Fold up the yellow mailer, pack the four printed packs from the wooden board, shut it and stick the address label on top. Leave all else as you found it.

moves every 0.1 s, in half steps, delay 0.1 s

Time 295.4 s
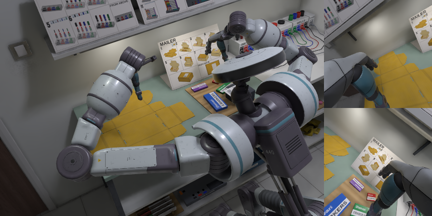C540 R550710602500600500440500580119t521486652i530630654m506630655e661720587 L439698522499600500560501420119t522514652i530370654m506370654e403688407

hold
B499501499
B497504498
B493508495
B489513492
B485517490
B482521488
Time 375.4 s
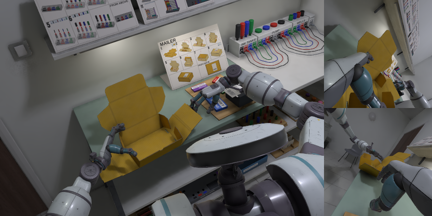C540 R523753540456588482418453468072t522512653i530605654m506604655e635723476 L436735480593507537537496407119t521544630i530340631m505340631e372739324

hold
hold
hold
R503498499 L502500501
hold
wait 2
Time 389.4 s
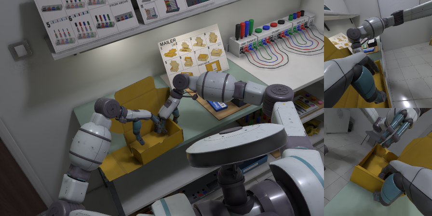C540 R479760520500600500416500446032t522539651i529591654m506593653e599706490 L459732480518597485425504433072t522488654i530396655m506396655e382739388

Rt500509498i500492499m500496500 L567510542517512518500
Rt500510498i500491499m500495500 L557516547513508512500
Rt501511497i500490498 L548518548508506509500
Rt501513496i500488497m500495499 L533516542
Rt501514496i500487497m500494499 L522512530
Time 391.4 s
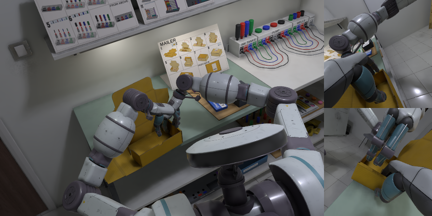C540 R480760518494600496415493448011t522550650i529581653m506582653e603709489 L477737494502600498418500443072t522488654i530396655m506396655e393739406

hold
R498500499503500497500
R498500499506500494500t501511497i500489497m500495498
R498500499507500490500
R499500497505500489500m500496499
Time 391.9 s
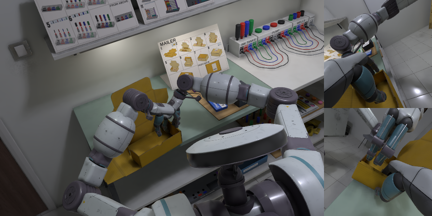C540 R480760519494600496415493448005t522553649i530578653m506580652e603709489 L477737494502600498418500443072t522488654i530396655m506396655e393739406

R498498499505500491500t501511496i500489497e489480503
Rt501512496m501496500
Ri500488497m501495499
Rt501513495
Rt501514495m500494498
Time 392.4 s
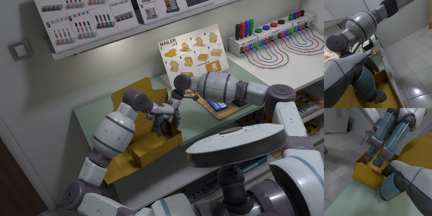C540 R480760518500600500415500447005t522553651i530577653m506579653e601706490 L477737494502600498418500443072t522488654i530396655m506396655e393739406

Ri499488496
R501500498t500511496i499490497m500495499 L501506498502500501500
Rt500509497i500491498m500496499 L504516499503496503500
R500502500t500507498i500493498 L504526499503494503500
Rt500506498m500497499 L501528498
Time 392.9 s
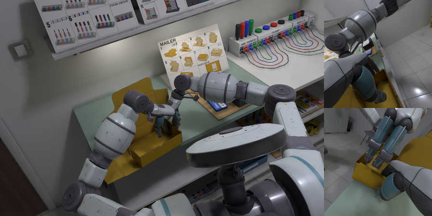C540 R480760518500600500415500447005t522553651i530577654m506579653e601706490 L477738494501600499418500442072t522488654i530396655m506396655e393740406

R500504500m500496499 L495528496
Ri500494498 L493526496
Rt500506498 L493520496
Ri500495499m500497499 L497516497
Lm500498500
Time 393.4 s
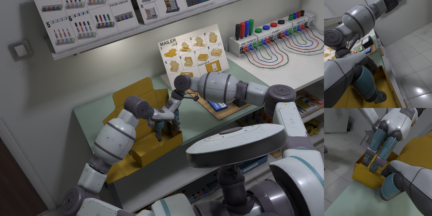C540 R480760518500600500415500447006t521551652i530576654m506578654e601706490 L476744493501600500420501441071t522488654i530396655m506398654e392743402

Lm499497500
hold
Rm500497498
Lm500497501
Rt501505499i500497499m500498499
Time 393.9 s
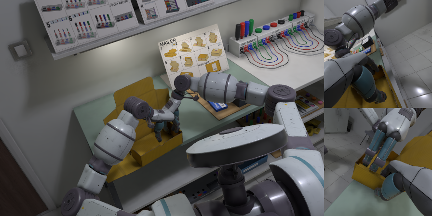C540 R480760518500600500415500447006t521551652i530576654m506578653e601706490 L476745493501600501420501441072t522488654i530396655m506397654e391743401

Rt500502500i500499500m500499500 Lm500497501
Rt500500499i500501500m500500501 Lm500497500
Rt500500499m500501500
Rt500500499i500501500m500502500
Rt500499500i500502500
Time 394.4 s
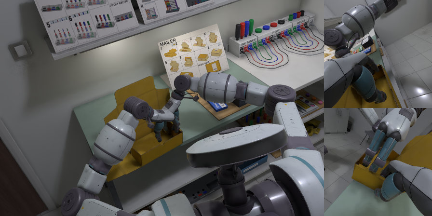C540 R480760518500600500415500447009t521549652i530577654m505579654e601706490 L476745493501600501420501441073t522488654i530396655m506395654e391743401

Rt500498500i500504500m500503500
Rt501490500i500507500m500507500 Lm500499501
Rt501480501i500510501m500510501
Rt501479501i500512501m500512501
Rt500484501i500512500m500512501 Lm500501500
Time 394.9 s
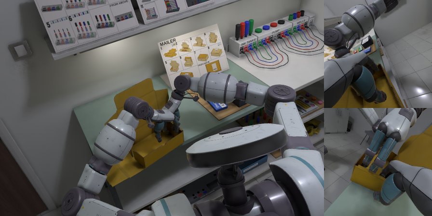C540 R480760518500600500415500447033t521535653i530587655m505588654e601706490 L476745493501600500420501441073t522488654i530396655m506394655e391743401

Rt500488501i500512500m500512500
Rt500489500i500511500m500511500
Rt500489500i500511500m500511500 Lm500502500
Rt500492500
Ri500503500m500503500
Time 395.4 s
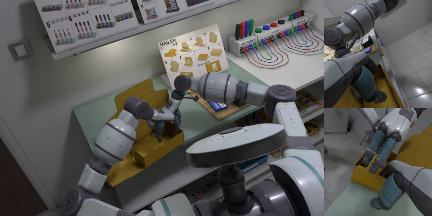C540 R480760518500600500415500447071t521515653i530605655m505607655e601706490 L476745493501600500420501441073t522488654i530396655m506394655e392743401

Ri500499500m500499500 L500504500
Ri500498500m501498500 L498508499m500502499
Ri500498500m501497500 L498510499
Rm500497500 L497514497
Ri500499500 L497518497m500503500
R499500502 L497518497
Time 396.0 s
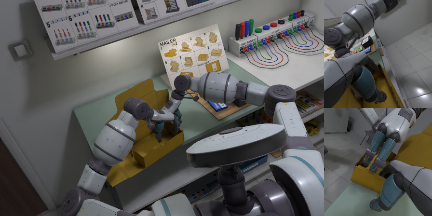C540 R480760518500600500415500447073t521512653i530605655m506605655e601706490 L476745493502600501420502441073t522488654i530396655m506395654e391744401

hold
Lm500500501
Lm500499501
Lm500498501
Lm500498500
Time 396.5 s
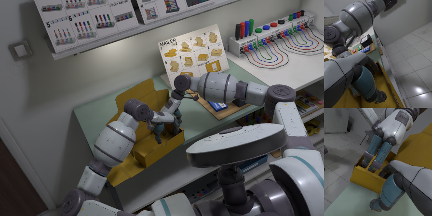C540 R480760519500600500415500447072t521512653i530604655m506604655e601706490 L476748492501600500420501441071t522488654i530396655m506398655e391744400

hold
L501496503
L505486504
L508474507
L510464507
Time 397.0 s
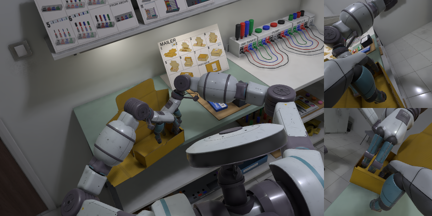C540 R480760518500600500415500447072t521512653i530604655m506604655e601706490 L476746492501600500420500441072t522488654i530396655m506396655e391744401

L508464507
L505468504
L502480501
L500490500
hold
